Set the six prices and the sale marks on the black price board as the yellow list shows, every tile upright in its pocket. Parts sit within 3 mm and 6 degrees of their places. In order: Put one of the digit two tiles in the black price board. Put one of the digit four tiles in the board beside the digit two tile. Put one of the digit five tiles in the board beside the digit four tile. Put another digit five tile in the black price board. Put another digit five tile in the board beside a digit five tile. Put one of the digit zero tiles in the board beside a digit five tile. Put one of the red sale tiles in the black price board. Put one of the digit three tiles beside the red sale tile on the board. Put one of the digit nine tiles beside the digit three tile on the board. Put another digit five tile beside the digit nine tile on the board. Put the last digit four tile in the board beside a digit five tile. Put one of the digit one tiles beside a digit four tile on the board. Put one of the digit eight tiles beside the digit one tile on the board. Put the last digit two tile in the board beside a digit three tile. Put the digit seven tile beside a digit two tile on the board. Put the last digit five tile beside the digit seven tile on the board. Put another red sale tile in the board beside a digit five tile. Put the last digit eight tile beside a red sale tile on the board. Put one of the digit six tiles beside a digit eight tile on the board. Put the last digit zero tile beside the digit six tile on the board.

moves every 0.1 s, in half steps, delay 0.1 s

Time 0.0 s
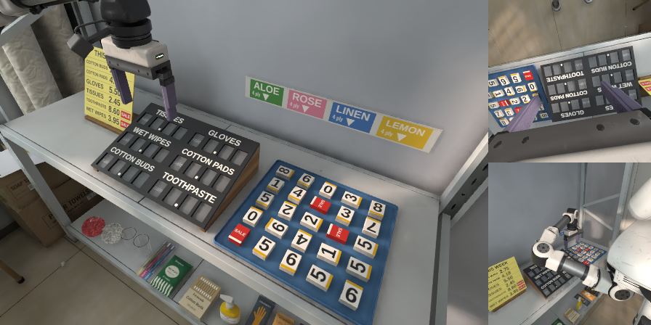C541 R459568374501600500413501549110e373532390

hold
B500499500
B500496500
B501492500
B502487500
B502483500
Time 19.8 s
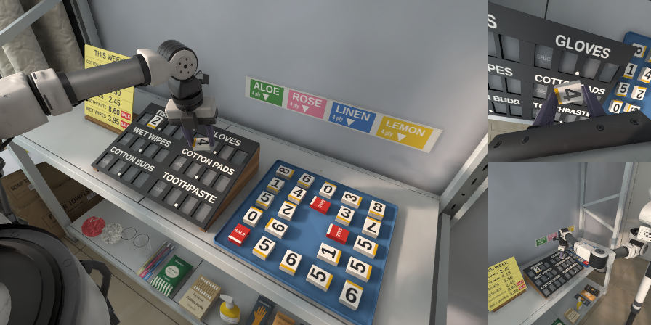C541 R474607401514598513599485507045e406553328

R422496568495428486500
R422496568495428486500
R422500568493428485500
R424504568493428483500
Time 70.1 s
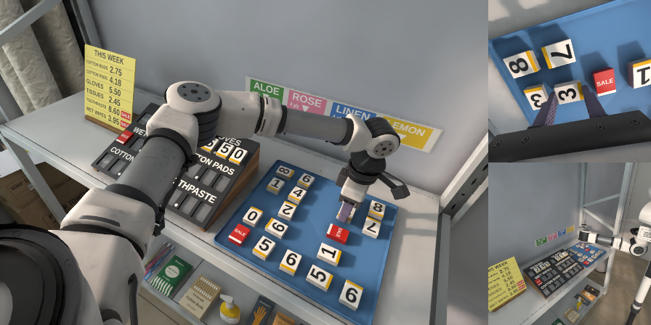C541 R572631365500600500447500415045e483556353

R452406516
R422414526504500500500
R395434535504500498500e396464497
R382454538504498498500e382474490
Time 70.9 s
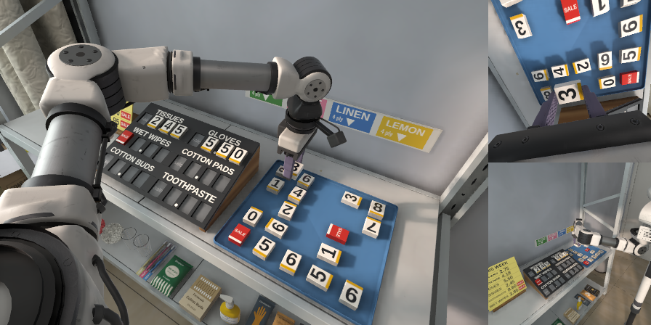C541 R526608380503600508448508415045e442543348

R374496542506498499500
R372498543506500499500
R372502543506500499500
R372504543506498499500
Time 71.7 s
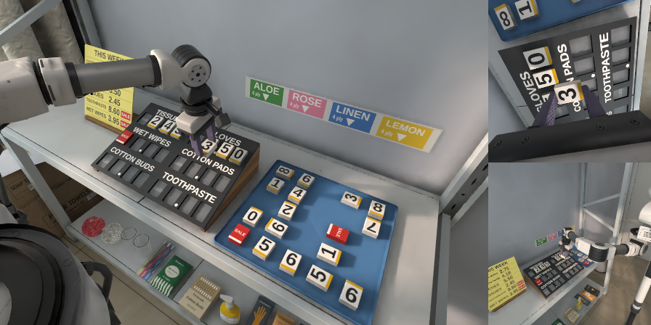C541 R475609397506598517450517415045e406546326

R374512544506498499500
R374512544506498501500
R374516544508500499500
R376518544508500499500
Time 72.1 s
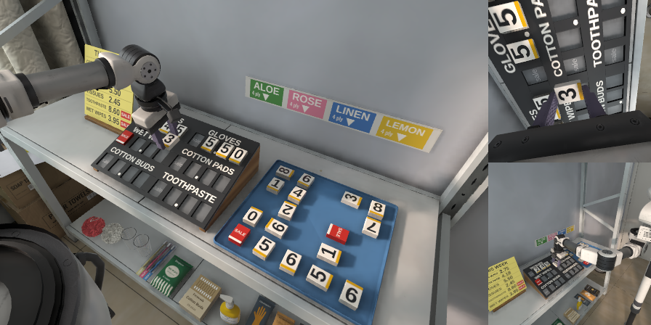C541 R448612407507597522451522416045e397550317

R384520542506498499500
R399522538504498498500
R423524530504500500500
R458524521504500500500
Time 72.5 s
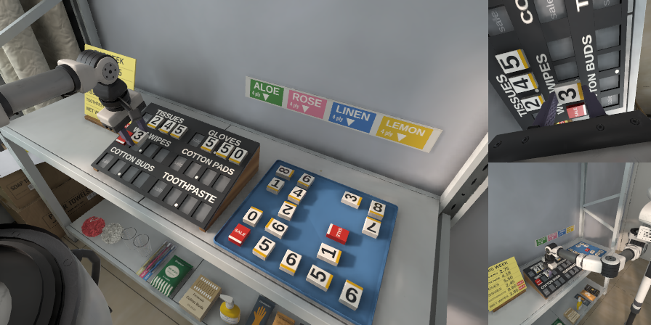C541 R426617415508597525451525416045e394556314

R483518513
hold
hold
hold
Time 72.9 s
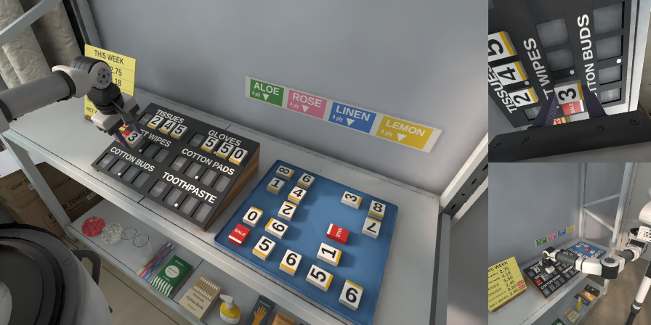C541 R424619416508596526451526417045e394557315

R502508504
R501518508502500502500
R503518508
R504512504
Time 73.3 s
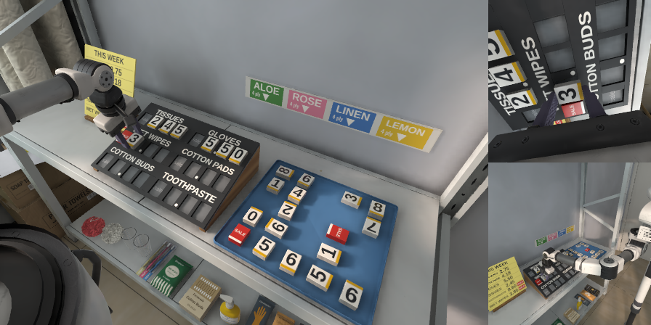C541 R424622418507596527451526417045e395558316

R506508502
R506506502500500496500
R504506504501502490500
R500508504501504486510
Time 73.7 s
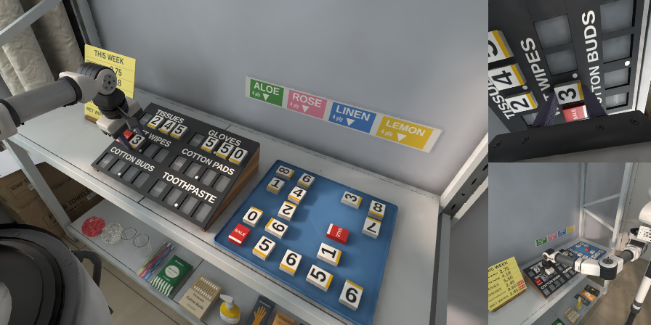C541 R425623418510596527452528417045e395560316

R498508502503502490509
R498504500502500496500
R498502500500500498500
hold
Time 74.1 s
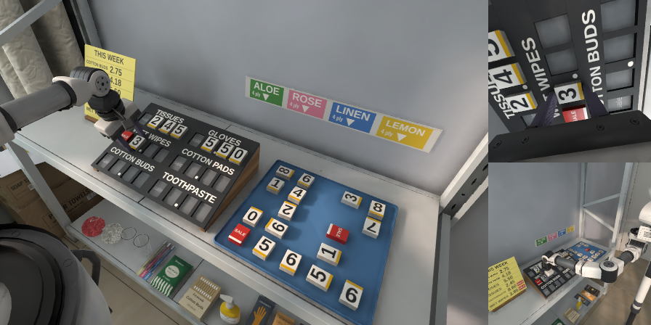C541 R425624418515595528452531418054e394563315

hold
hold
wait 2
R503486492500502502500
R511472483500506504500
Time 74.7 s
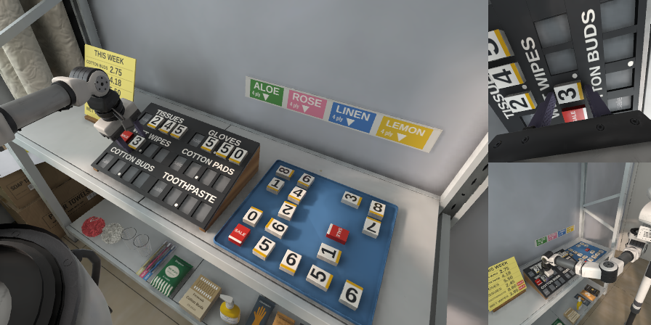C541 R425624418515595527452531418054e394562315

R541464463499520508500
R573468446499534512500
R596476434497542514500
R608482429497548516500
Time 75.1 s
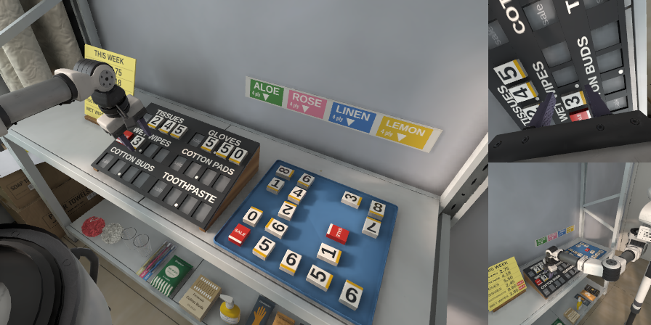C541 R435617409513596525436527428054e393556312

R614490427497552516500
R616494427495552514500e516482521
R616496429495550514500e523488532
R616498431495550514500e533482541
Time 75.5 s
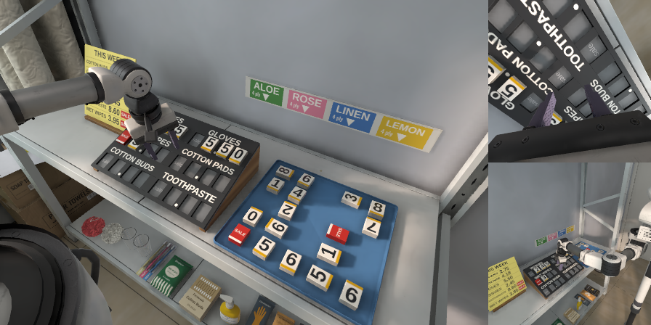C541 R460615394510598518412517456054e396551316

R614502431495552512500e540484548
R614504429493552511500e546488552
R616504431493552511500
R616508431493552509500
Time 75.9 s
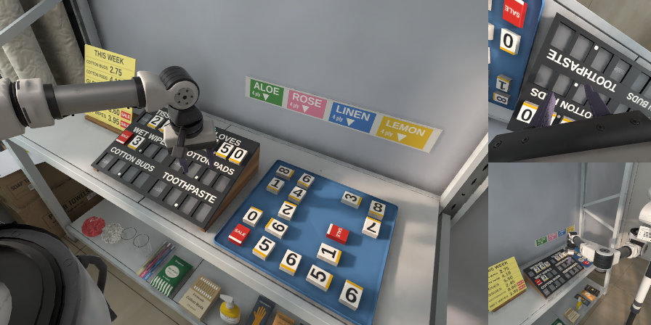C541 R484615379506599512401507492054e406548327

R616510431493550507500
R614514431491550507500
R612520433491550507500
R608530437492548505500
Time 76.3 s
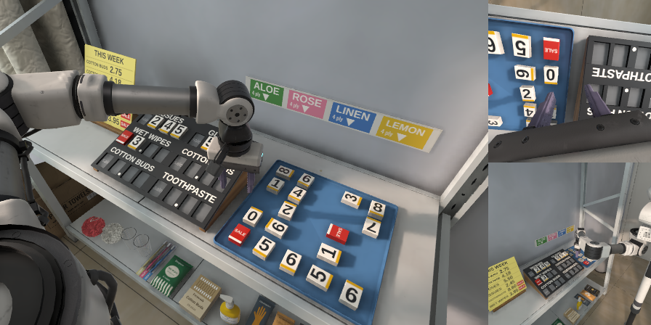C541 R509618364502600505404501529054e424548341

R591544447494540503500
R567554461496530504500
R536550479498518502500
R515536493
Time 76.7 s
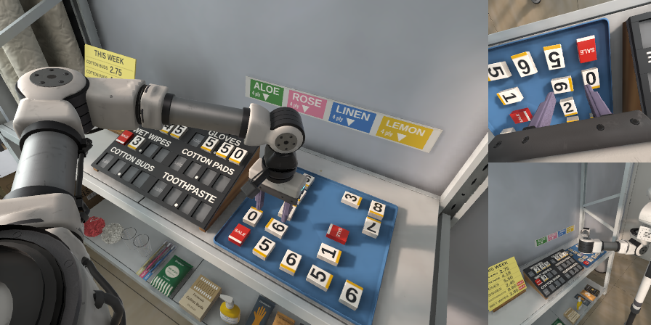C541 R527627354499600500416499554054e439553348

R502518500
R500506500
hold
hold
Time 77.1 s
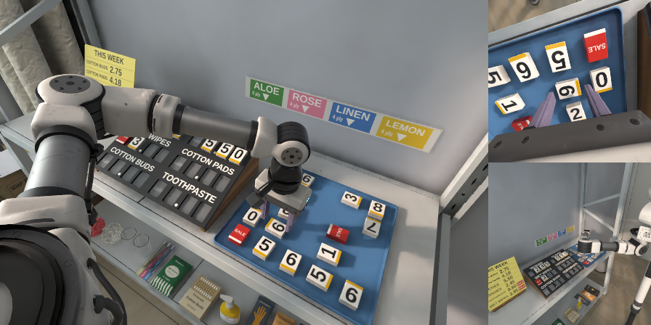C541 R527631353500600500416500555054e439555349

R502512502
R506524502500498500500
R506526502
R502520500498500500486
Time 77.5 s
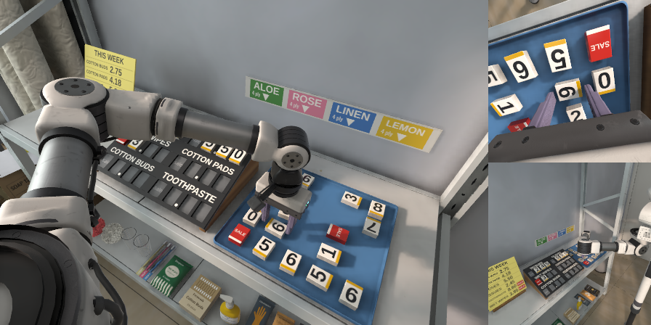C541 R528635354500600500416500554054e440557349

R500512500
R500506500
hold
R500502500
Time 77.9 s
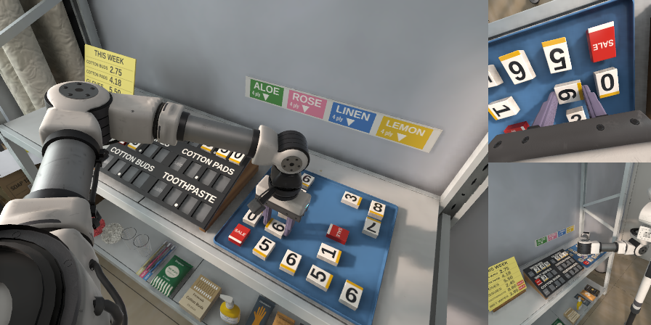C541 R528636354500600499416500554045e441558349

hold
R500502500500500500493
hold
R500502500502500500504
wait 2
R500486500
R496466502500498500500
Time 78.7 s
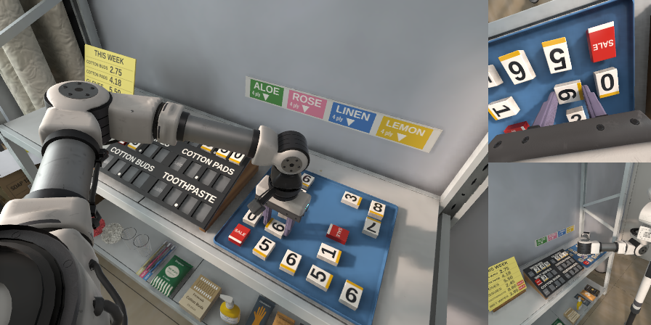C541 R528636354500600500416500554045e441557349

R477442512502488498500
R456428524502478498500
R428432540504464498500e427466464
R409448551506454497500e414474453
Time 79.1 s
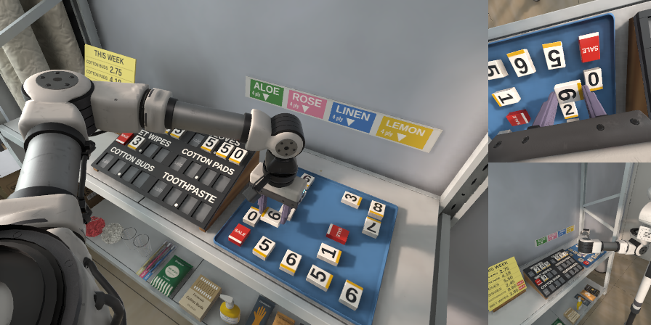C541 R522623358501600502410500544045e431550345

R397462558508448497500e412482446
R393468561508448497500e418484443
R393476561506448495500e427488442
R393482561507446493500
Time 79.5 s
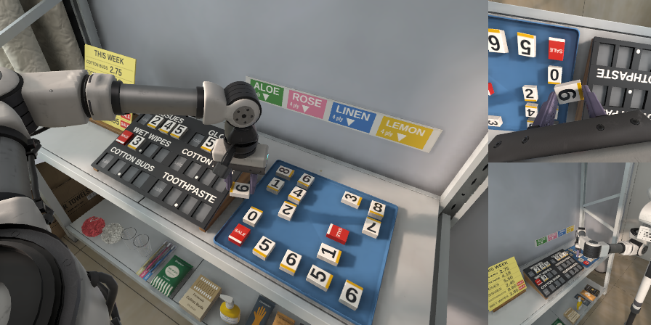C541 R499615370502600508400502508045e413546333

R393486561509446493500
R393488561509446493500
R393490561507446491500
R392494563507448489500
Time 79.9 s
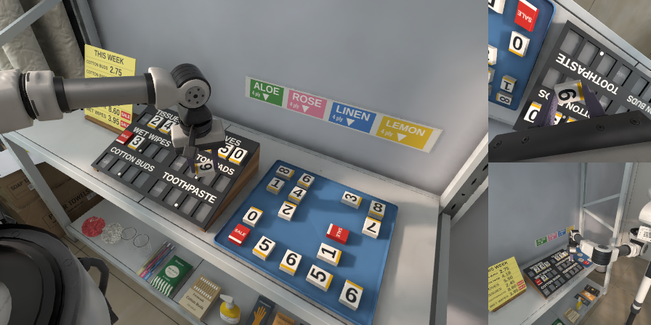C541 R476612383504599514406508468045e401546321

R390496563507448489500
R390498563505446488500
R394504565505448488500
R398510564507450489500
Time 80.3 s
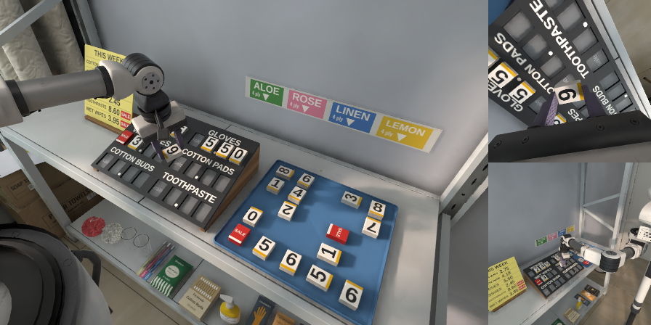C541 R453611397506598520426518435045e394549313

R411518557507456489500
R430526548505464490500
R461530533502480494500
R486526519502492498500
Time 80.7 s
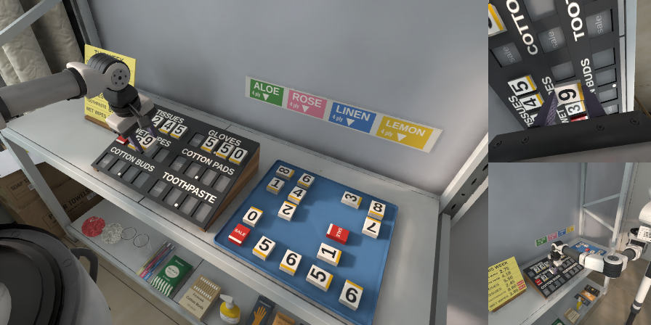C541 R436616408507596525450526417045e393554313

R498516506
hold
R500500500
hold
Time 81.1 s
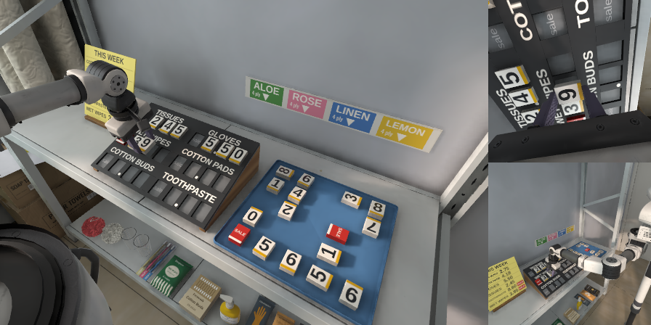C541 R435619410507596526452526417045e393556313

R502500500
R502506502
R503514506
R503516506
R504512504
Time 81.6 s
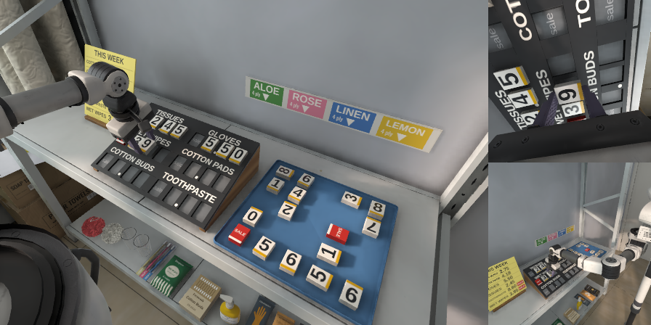C541 R435621411507596526452526417045e394557314

R506508502500500498500
R508508503500502496500
R504508502501504490500
R500508504501504486510
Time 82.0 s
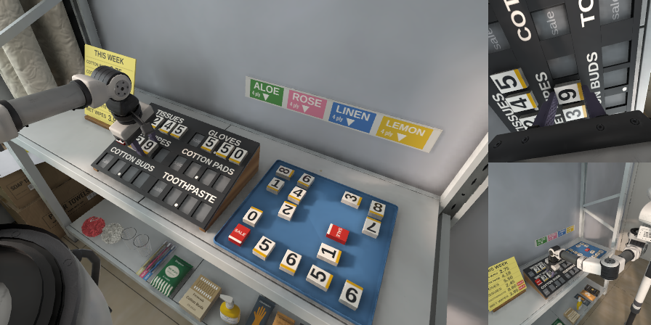C541 R436623411509596526451527417045e394559314

R500506502501502490509
R500504500500502496500
hold
R498500500
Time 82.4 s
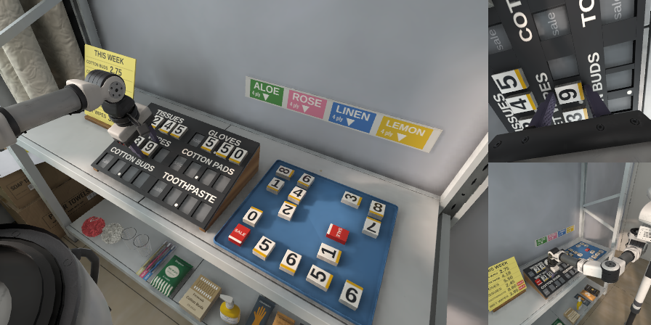C541 R436624412516595526452531418054e393561313

hold
hold
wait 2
R501486492
R507472483
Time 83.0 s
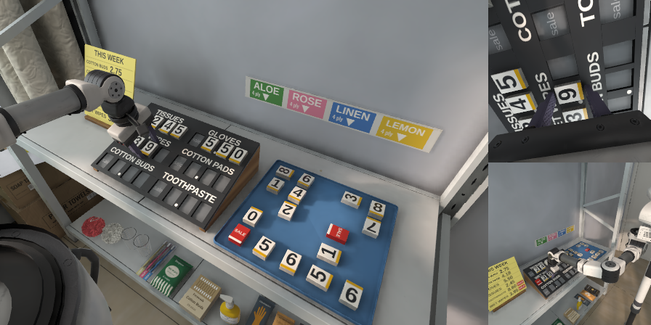C541 R436623411516595526451531418054e393561313

R534468459496500502500
R563474437494500503500
R587482421492502505500
R600490414490502505500e504474502
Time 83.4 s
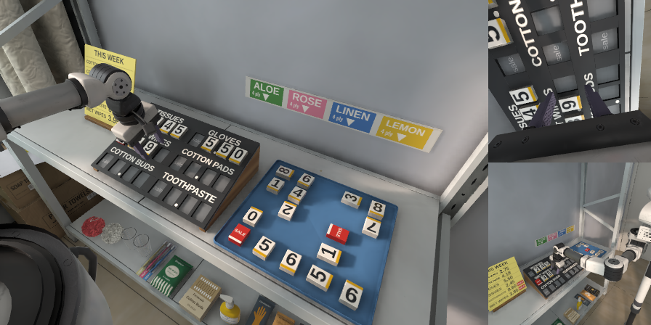C541 R448617399514596523450526417054e392554310

R604496412490502505500e511482515
R604500412490502505500
R605502414490502505500
R608506413489502507500
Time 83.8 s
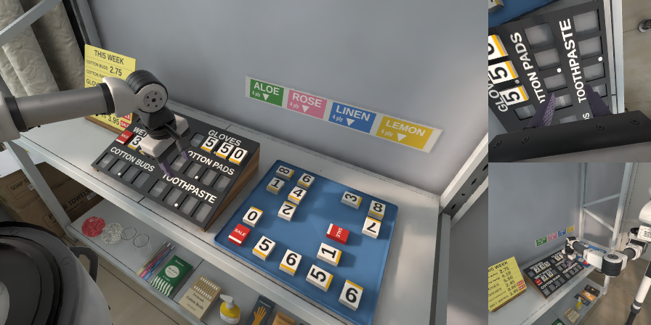C541 R470617380510598516448518416054e395550315

R607508415490502505500
R605510414490502505500
R605514414490502505500
R605516414490502505500
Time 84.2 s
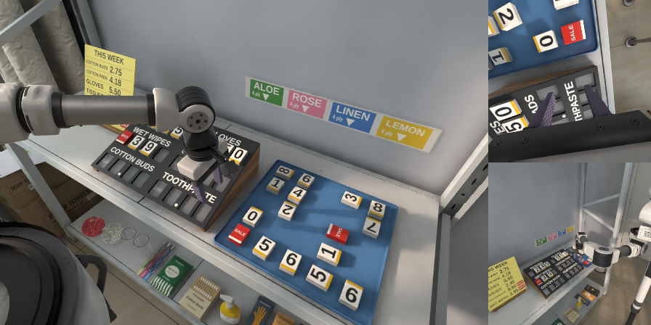C541 R493619362505599509447510416054e406547327

R603518416490502505500
R601522420492502505500
R590530429492502505500
R573538444494502503500
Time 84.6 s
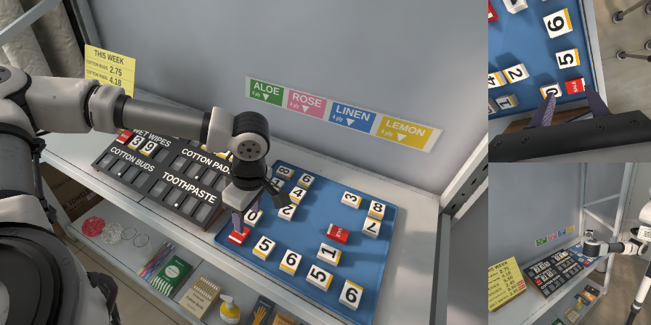C541 R514624345501600502445502416054e425548342

R543536467496502502500
R517532485
R504518496
hold
